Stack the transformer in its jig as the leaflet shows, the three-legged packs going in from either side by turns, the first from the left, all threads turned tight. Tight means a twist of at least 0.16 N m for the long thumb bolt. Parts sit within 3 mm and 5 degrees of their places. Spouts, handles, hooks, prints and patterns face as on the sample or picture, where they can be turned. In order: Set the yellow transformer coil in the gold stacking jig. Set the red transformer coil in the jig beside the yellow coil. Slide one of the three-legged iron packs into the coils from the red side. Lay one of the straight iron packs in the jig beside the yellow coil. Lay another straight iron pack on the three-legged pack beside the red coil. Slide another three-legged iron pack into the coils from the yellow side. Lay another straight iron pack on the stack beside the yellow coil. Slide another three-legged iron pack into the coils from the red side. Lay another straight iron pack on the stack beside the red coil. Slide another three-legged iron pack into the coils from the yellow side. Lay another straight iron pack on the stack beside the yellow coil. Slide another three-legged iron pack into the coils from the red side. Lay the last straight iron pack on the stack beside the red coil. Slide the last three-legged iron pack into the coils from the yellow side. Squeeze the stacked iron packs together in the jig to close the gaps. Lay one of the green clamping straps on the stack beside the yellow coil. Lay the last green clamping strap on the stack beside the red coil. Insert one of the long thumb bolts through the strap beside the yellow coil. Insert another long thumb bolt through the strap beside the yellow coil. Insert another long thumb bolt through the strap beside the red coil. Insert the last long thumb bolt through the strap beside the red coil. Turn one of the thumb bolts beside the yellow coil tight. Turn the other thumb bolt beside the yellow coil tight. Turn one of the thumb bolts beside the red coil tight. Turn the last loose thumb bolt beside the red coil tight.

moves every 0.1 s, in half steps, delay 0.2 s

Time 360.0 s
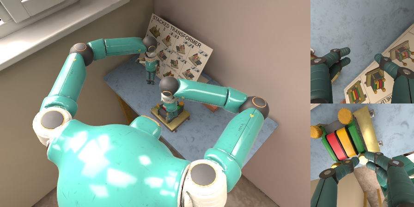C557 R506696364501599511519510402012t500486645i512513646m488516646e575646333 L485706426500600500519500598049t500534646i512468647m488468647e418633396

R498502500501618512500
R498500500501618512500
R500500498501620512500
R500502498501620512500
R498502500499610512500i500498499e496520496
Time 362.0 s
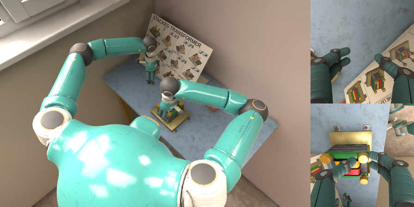C557 R506696364501599511435509424025t500479645i512521646m488522647e576646333 L485706426500600500519500598049t500534646i512468647m488468647e418633396

R498500500501382490500t500499500
R498500500501382488500
R496500500501382488500
R496500498499382488500
R498500498499382488500
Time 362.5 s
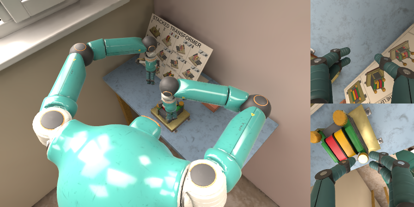C557 R505696364501599511540510409027t500477646i512522647m488522647e576641334 L485706426500600500519500598049t500534646i512468647m488468647e418633396

R500502496501382488500
R500500496501382490500
R500500498499382490500e502478500
R500500498499382488500
R502500498501382488500
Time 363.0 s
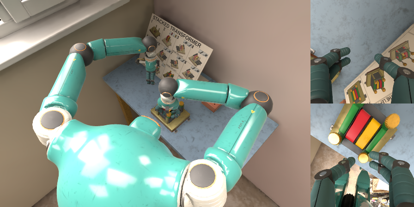C557 R505696364501599511600500496028t500477646i512522647m488522647e576637335 L485706426500600500519500598049t500534646i512468647m488468647e418633396

R502500496501382490500
R502500498501382490500
R502500498499382488500
R504500500499382488500
R502500500501382488500
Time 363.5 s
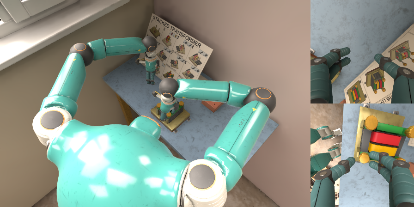C557 R505696363500599511538490592028t500477646i512522647m488522647e576632335 L485706426500600500519500598049t500534646i512468647m488468647e418633396

R502500500501382490500
R504500502499382490500t500501500m500499500e500482498
R504500502499382488500t500504499i500497499m500496499
R502500502501390490500t500503500i500497500m500496500
R500502502500434494500t500505500i500496500m500495500
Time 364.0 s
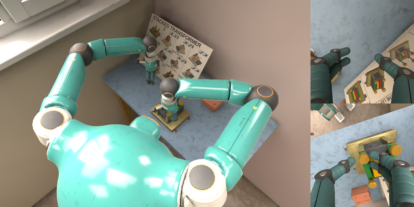C557 R506696363501599510434493574027t500477646i512522646m488522647e576628334 L485706426500600500519500598049t500534646i512468647m488468647e418633396

R500502500t500504500i500496500m500496500
R500502500500500500500t500505500i500496500m500499500
R500502498500514502500t500505500i500496500m500501500
R500502498500554504500t500504500i500496500
R498502498500596508500t500501499i500499499m500497499
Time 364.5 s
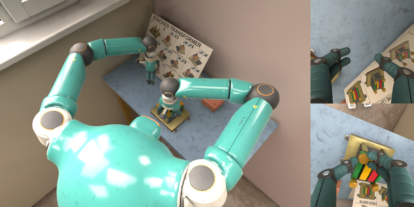C557 R506696363500599511410496544016t500484645i512517646m488518647e576628334 L485706426500600500519500598049t500534646i512468647m488468647e418633396

R498500500499614510500t500506497i500495498m500491497
R498500500501618512500t500511495i500492497m500486496
R498500500501618512500t500509497i500493498m500490497e500508500
R500500500499618512500t500507497i500495498
R500500500499620512500t500502499i500499499m500495498
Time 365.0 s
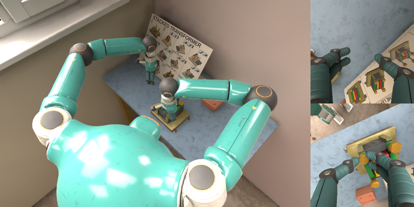C557 R505697363501599511481490598012t500487644i512514646m488517646e576631334 L485706426500600500519500598049t500534646i512468647m488468647e418633396

R500502500499620510500i500499500
R500502500499618510500
R500502498499618512500t500504499m500495499
R500502498499618512500
R500502498499618512500
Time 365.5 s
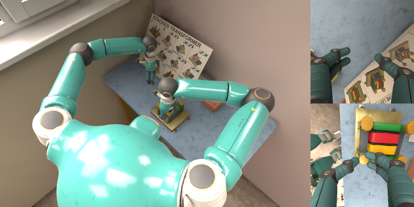C557 R505696364501599511580493559013t500485645i512513646m488517646e576635335 L485706426500600500519500598049t500534646i512468647m488468647e418633396

R500502498499620510500m500495499e500512500
R500502498499620512500t500505498
R500502498499618512500
R500502498499618512500
R500502498499618512500
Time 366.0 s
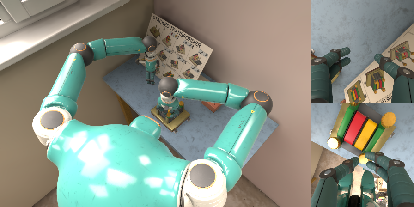C557 R505696364501599511589504454012t500486645i512513646m488516646e576639334 L485706426500600500519500598049t500534646i512468647m488468647e418633396

R500502500499618512500i500499500
R500502500499618512500
R500504500499618512500i500499500
R500504500501618512500t500503499i500498500m500496499e500518496
R502504500501620512500t500503499i500498499
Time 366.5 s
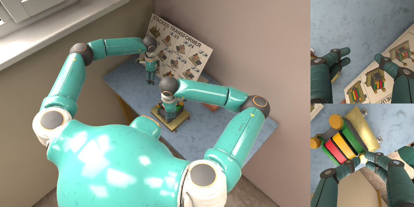C557 R506696364501599510508510401008t500488644i512512645m488515646e576643334 L485706426500600500519500598049t500534646i512468647m488468647e418633396

R502504500499620512500t500504499i500497499m500495499
R502504500499618512500t500504499m500495498
R500504498501618512500t500505499i500496499m500494498
R500504498501610512500t500505498i500495498
R500504498500570508500t500505498i500494498m500493498
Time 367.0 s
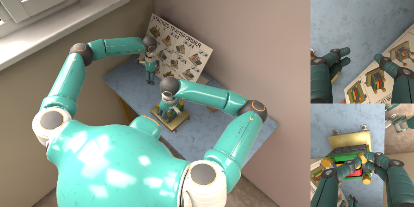C557 R506696364501599510414506449005t500491643i512512645m488513646e575649333 L485706426500600500519500598049t500534646i512468647m488468647e418633396

R500504500t500506497m500493497
hold
Rt500507497i500492497m500491497
hold
R500504500500496500500t500503499i500496498m500495498
R500504500500492500500t500493501i500503500m500503499
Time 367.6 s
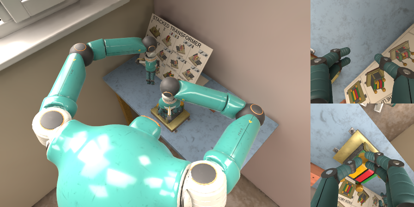C557 R506696364501599511400501500005t500491643i512512646m488513646e575652332 L485706426500600500519500598049t500534646i512468647m488468647e418633396

R500502500500490498500t500487502i500509500m500508500
R500502500500484498500t500485503i500510501m500509501
R500500502500446496500t500485503
R500498502498406492500t500495501i500503501
R500500502499388488500m500501500
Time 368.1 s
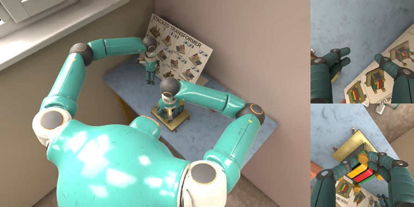C557 R506696364501599511401502488024t500479645i512520646m488520646e575652332 L485706426500600500519500598049t500534646i512468647m488468647e418633396

R498500502501384488500t500502500
R496500502501384490500
R496500502501384490500
R498500500501384488500
R498500500501384488500e500472506
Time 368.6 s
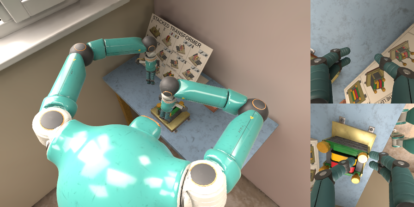C557 R506696364500599511472510404028t500477646i512522647m488522647e576645333 L485706426500600500519500598049t500534646i512468647m488468647e418633396

R498500500499384488500
R498500500499384488500
R498500498501384490500
R498502496501384490500
R498502496499384488500
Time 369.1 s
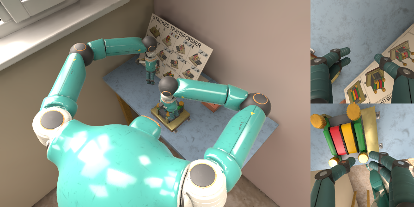C557 R505696364501599511573507432027t500477646i512522647m488522647e576639334 L485706426500600500519500598049t500534646i512468647m488468647e418633396

R498500498499384488500
R500500498501384490500
R502500498501384490500
R502500498501384488500
R502500498499384488500
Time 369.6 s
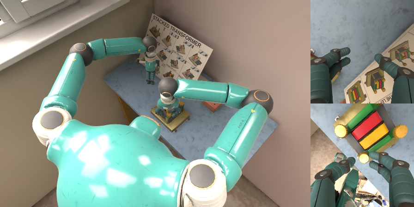C557 R505696363501599511594496533027t500477646i512522647m488522647e576635334 L485706426500600500519500598049t500534646i512468647m488468647e418633396

R502500498499384490500
R502500498499384490500
R502500498501384490500e500480500
R502500500501384488500
R504500500501384488500
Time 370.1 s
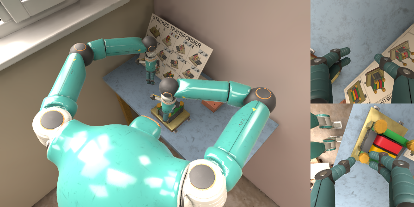C557 R505696363501599510524490597027t500477646i512522647m488522647e576633334 L485706426500600500519500598049t500534646i512468647m488468647e418633396

R504500500499384490500t500501500i500499500m500499500
R502500502499384490500t500504499i500497499m500497499
R502500502501392490500t500504500i500496500m500497500
R500502500500434494500t500505500i500495500m500495500
R500504500500480498500t500504500i500496500
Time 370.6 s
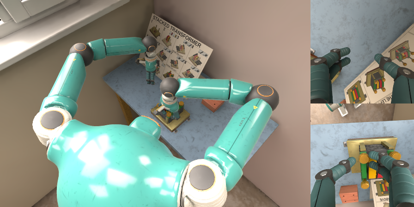C557 R506696363500599511419494559023t500480645i512520646m488520646e576628334 L485706426500600500519500598049t500534646i512468647m488468647e418633396

R500502500500502500500t500505500i500495500m500495500
R500500500500514500500t500505500i500495500m500501500
R500500498500548504500t500505500i500495500m500501500
R500502498500586508500t500502499i500498499m500497499
R498502500499604510500t500505498i500497498m500492498
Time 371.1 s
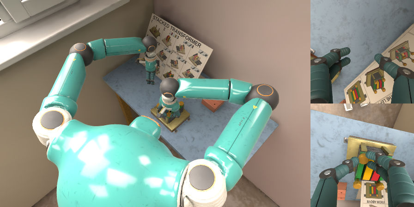C557 R506696363501599511424494564014t500485646i512514647m488519647e576629334 L485706426500600500519500598049t500534646i512468647m488468647e418633396

R498502500499608510500t500504498e498506500
R500502500499608510500t500505498i500496499m500491498
R500500500499608510500m500492498
R500502500499608510500
R500502498499608510500
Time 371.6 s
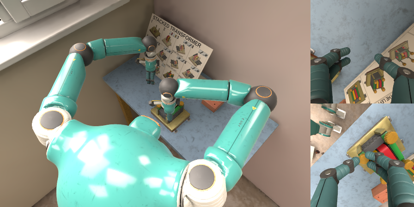C557 R505696363500599510513490599012t500487645i512513646m488517647e576631334 L485706426500600500519500598049t500534646i512468647m488468647e418633396

R502502498499610510500
R502502498499608510500
R500502498499608510500
R500502498499608510500
R500502498499608510500
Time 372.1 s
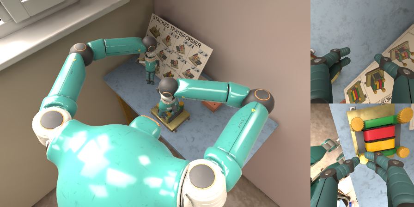C557 R505696364500599511591495540011t500486645i512512646m488516647e576635334 L485706426500600500519500598049t500534646i512468647m488468647e418633396

R500504498499608510500i500498499m500494498e500512500
R500504498499608512500
R500502496499608512500
R498502496497608512500i500498499
R498504498497600510500
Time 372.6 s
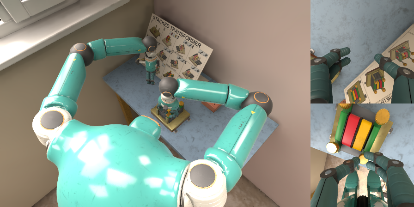C557 R505696365501599511588505452009t500488645i512511646m488515646e576638334 L485706426500600500519500598049t500534646i512468647m488468647e418633396

R498504498500564506500t500504499i500497499
hold
R496504500t500504499i500496499m500495499
Rt500505498
Ri500495498m500495498
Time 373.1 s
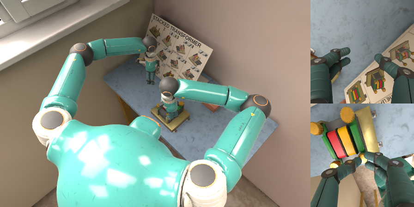C557 R506696364501599511546509412005t500491644i512511646m488513646e576641334 L485706426500600500519500598049t500534646i512468647m488468647e418633396

R496504500500496500500t500501499i500499499m500498499
R496504500500492500500t500493501i500505500m500504500
R496502500500492500500t500487502i500510501m500508501
R496500500498486500500t500486502i500511501m500509501
R498500500498456496500t500488502i500508501
R498500498500428494500t500495500
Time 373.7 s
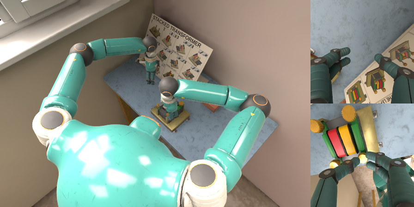C557 R505696364501599510552508415021t500481645i512519646m488519646e575641334 L485706426500600500519500598049t500534646i512468647m488468647e418633396

R500500498500414492500t500499500i500501500m500501500
R500500498500412492500
R498500498500412492500t500505499i500497499m500496499
R498502498498418492500t500502500i500498500m500498500
R500506500492448492500t500505499i500496499m500496499
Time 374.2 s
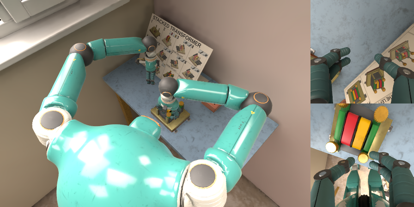C557 R505696364501599511597502474028t500477645i512522646m488521646e576638334 L485706426500600500519500598049t500534646i512468647m488468647e418633396

R500508502486482491500t500502501i500499501m500498501
R498506502490500493500t500504501i500497501m500496501
R500502500496506496500t500503501i500497501m500496501
R500502500500506500500t500505500i500495500m500494500
R500502500500506500500t500506500i500500499m500494500
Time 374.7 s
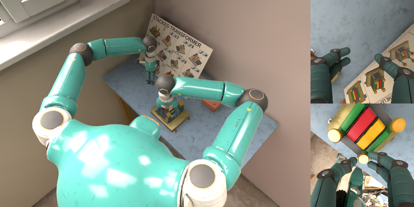C557 R505697364505600504600495496020t500482646i512519647m488517647e573637337 L485706426500600500519500598049t500534646i512468647m488468647e418633396

Rt500502499i500498499m500498499
Rt500514494i500489496m500489495
Rt500524487i500479492m500481491
R500500500i500481493m500482492
R500500500502506502500t500522489i500481493
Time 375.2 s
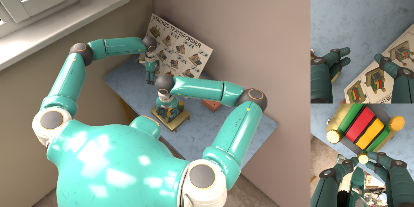C557 R505698364506600504600495493013t500485645i512517646m488513646e572637337 L485706426500600500519500598049t500534646i512468647m488468647e418633396

R500498500502532502500
R500498502504562502500t500523488i500480492m500483492
R500498502504576502500t500526486i500478491m500481491e500500502
R502498502504578502500t500529483i500476489m500478489
R502498502504580502500t500530482i500475488m500477489
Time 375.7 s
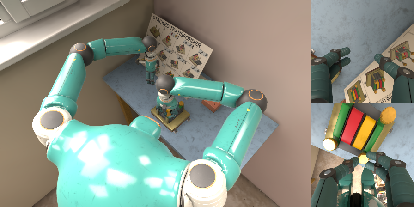C557 R505698364505600504590497456012t500486645i512516646m488512646e572638337 L485706426500600500519500598049t500534646i512468647m488468647e418633396

R502498502504574502500m500478489
R504498500502546502500
R502498500500518502500
hold
hold
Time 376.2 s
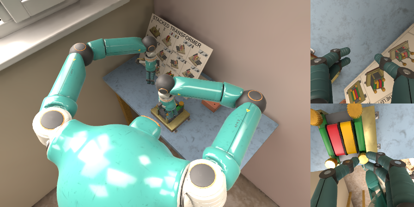C557 R505698364505600504558500418011t500485645i512516646m488512646e572640337 L485706426500600500519500598049t500534646i512468647m488468647e418633396

R502498498502498500500t500516492i500487495m500489495
R502498498502494500500t500501500i500499500m500499500
R502496498504492502500t500499500i500501500m500501500
R502494498506484504500t500498500i500503500m500503500
R500496498504448500500t500498499i500504500m500504500
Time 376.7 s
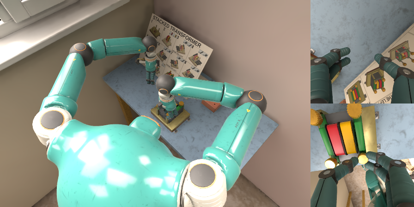C557 R505698364505600505560501420014t500483646i512516646m488513646e573640337 L485706426500600500519500598049t500534646i512468647m488468647e418633396

R500498498500408496500t500498499
R500500498498388494500i500501500
R500502498496394492500t500504500i500496500m500496500
R498502498494436492500t500504500
R496504500492480494500i500496500
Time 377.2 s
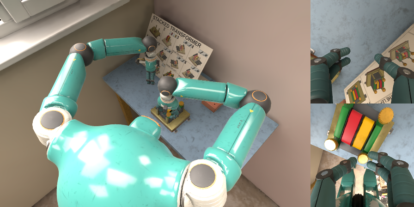C557 R505697364502600508597499477021t500480645i512520646m488517646e575638335 L485706426500600500519500598049t500534646i512468647m488468647e418633396

R498504500494500498500t500499500i500499500m500499500
R500502500498506500500t500511495i500490496m500491496
Rt500522489i500481492m500482492
Rt500530483i500475489m500476488
Rt500528484m500478489
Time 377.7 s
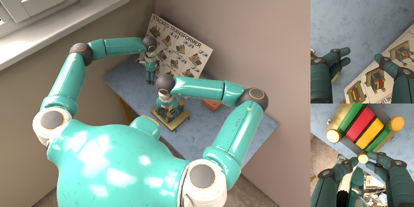C557 R505697364505600504600495493013t500485644i512516646m488512646e573637337 L485706426500600500519500598049t500534646i512468647m488468647e418633396

Ri500476489
R500502500500506500500
R500502502502532502500
R498500504502562502500t500527485
R500500504504578502500
R500502504504580502500
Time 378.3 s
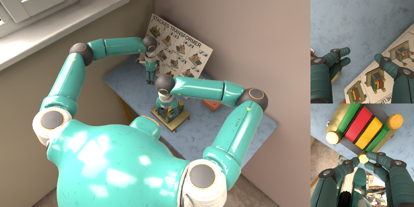C557 R505697364505600504597496477011t500486644i512516646m488512645e572637337 L485706426500600500519500598049t500534646i512468647m488468647e418633396

R502502502504580502500
R502502502504576502500
R502502502502548502500
hold
hold
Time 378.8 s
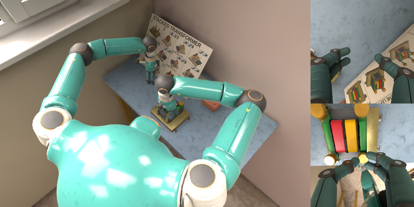C557 R505697364505600504561500420010t500486644i512516646m488512645e572639337 L485706426500600500519500598049t500534646i512468647m488468647e418633396

R502502500500500500500t500521490i500482493m500483493
R502502500500496500500t500507497i500494498m500494498
R502500500504494502500t500499500i500501500m500501500
R502498500506486504500t500498500i500502500m500502500
R500498498504448502500t500498500i500503500m500502500e510488493
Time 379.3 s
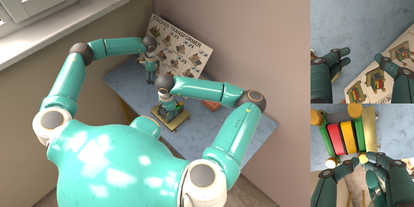C557 R505697364505600505560501420012t500485644i512516646m488512646e573639337 L485706426500600500519500598049t500534646i512468647m488468647e418633396

R500500498500408496500
R500500498498390492500m500502500
R500500498496394492500t500502501i500497500
R500502500494434494500m500502501
R498504502492480496500i500501501
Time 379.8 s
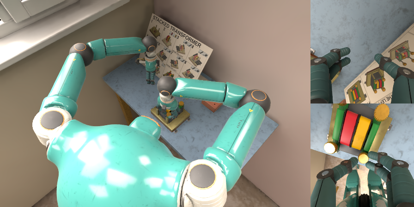C557 R505697364503600508597499477017t500483644i512520646m488514646e574636336 L485706426500600500519500598049t500534646i512468647m488468647e418633396

R498504502494502496500t500499500i500501500
R500502502498506498500t500510496i500491497m500491497
Rt500521489i500480492m500482492
Rt500529483i500475489m500477488
Ri500477490m500478490
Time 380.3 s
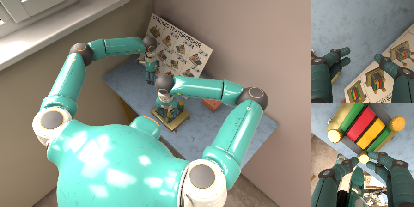C557 R505697364505600504600495494016t500485645i512519646m488515646e572636337 L485706426500600500519500598049t500534646i512468647m488468647e418633396

hold
R500502502500506500500
R500502502502534502500t500527485i500477490
R500502502504562502500m500479490
R502502502504576502500
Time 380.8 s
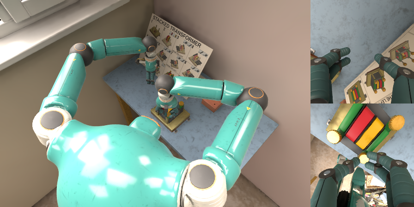C557 R505697364505600504598496483011t500487643i512517645m488513646e572636337 L485706426500600500519500598049t500534646i512468647m488468647e418633396

R502502502504582504500
R502504502504582504500t500521489i500482493m500481491
R502506500502576502500t500517491i500484493m500483492
R500506498500550502500
Rt500516491i500484493m500481491
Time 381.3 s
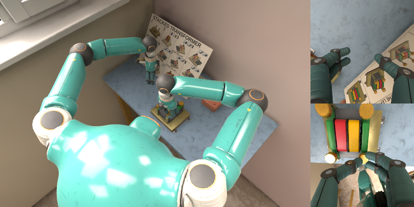C557 R505697365505600505569501428005t500492641i512514645m488514646e573638337 L485706426500600500519500598049t500534646i512468647m488468647e418633396

R498508498498508500500
Rt500517490i500483492m500479490
hold
Rt500518490
Rt500511494i500488494m500485493
Rt500498501i500498499m500496498
Rt500488504i500505501m500504500
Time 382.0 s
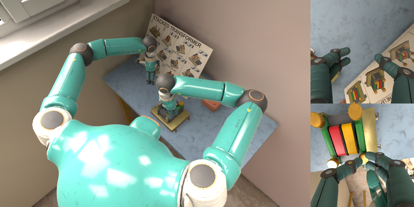C557 R505697365505600505558501419005t500492641i512514645m488515646e573638337 L485706426500600500519500598049t500534646i512468647m488468647e418633396

Rt500486504i500507501m500505500
Rt500483505i500508502m500506500
Rt500482506i500508502m500504501
Rt500483505i500502500m500501500
R500500500500500500500t500497501
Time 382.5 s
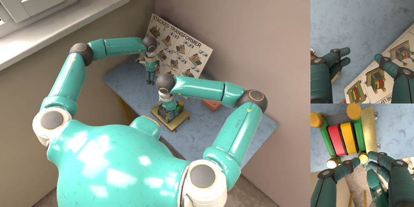C557 R505697364505600505557501418021t500482644i512520646m488520646e573638337 L485706426500600500519500598049t500534646i512468647m488468647e418633396

R500498498500494500500t500504499i500498500m500499500
R500500498500490500500i500499500
R500500500500492500500t500504499
hold
hold
